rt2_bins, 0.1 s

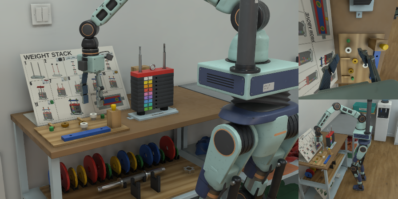R 492 359 81, 0 0 -100, -97 -24 -1, 75. Base. Camera -852 1012 502, 79 -55 -27, -57 -82 0

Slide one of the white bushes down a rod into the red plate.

0 128 128 118 128 128 128 167 128 128 128
